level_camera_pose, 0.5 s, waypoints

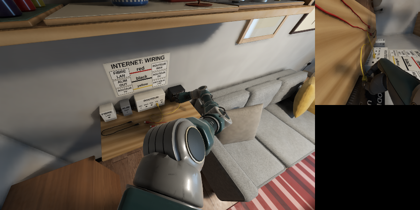R 168 638 624, -35 71 61, -88 -4 -47, 2, tips 15 34 125, 16 59 127, 7 45 63, -10 43 55, -22 42 51. Base. Head -75 48. Camera 690, 0 75 67, 100 0 0
R542659406465571561412496453002t500500500i500500500m500500500r500500500l500500500 B500500500 E500500

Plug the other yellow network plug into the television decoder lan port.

R542659406465571561412497453000t501515495i502484494
